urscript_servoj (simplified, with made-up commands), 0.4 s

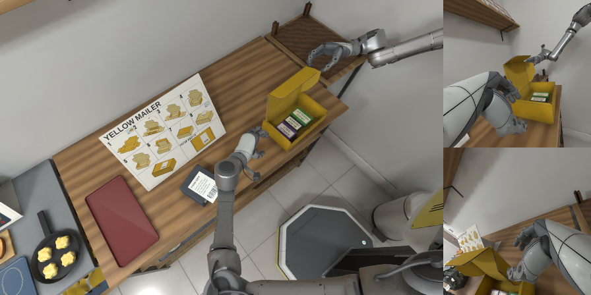R joints 57 64 -101 78 37 39 117, 673 -267 185, -14 93 -33, 99 12 -8, 47, tips 13 19 134, 25 82 135, 6 82 136, -12 83 131. L joints 26 51 -56 89 -36 29 108, 549 121 121, -8 -64 -77, -64 62 -45, 48, tips 13 -19 134, 24 -83 135, 6 -83 136, -11 -83 131. Torso joints 836. Base. Camera 311 451 916, 37 -22 -90, -59 -80 -5
right: servoj([0.9899, 1.1152, -1.7544, 1.3602, 0.6472, 0.6866, 2.0362])
right: rq_move(140)
right: set_thumb([0.013, 0.019, 0.134])
right: set_index([0.025, 0.082, 0.135])
right: set_middle([0.006, 0.082, 0.136])
right: set_ring([-0.012, 0.083, 0.131])
left: servoj([0.4470, 0.8974, -0.9698, 1.5461, -0.6344, 0.5096, 1.8915])
left: rq_move(137)
left: set_thumb([0.013, -0.019, 0.134])
left: set_index([0.024, -0.083, 0.135])
left: set_middle([0.006, -0.083, 0.136])
left: set_ring([-0.011, -0.083, 0.131])
set_torso([0.836])
set_base([0.000, 0.000, 0.0000])

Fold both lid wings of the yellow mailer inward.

right: servoj([0.9902, 1.1139, -1.7552, 1.3579, 0.6471, 0.6876, 2.0371])
right: set_thumb([0.014, 0.019, 0.134])
right: set_index([0.025, 0.082, 0.136])
right: set_middle([0.006, 0.083, 0.136])
left: servoj([0.3818, 0.7974, -0.9037, 1.4984, -0.6876, 0.6140, 1.5840])
left: set_middle([0.007, -0.083, 0.135])
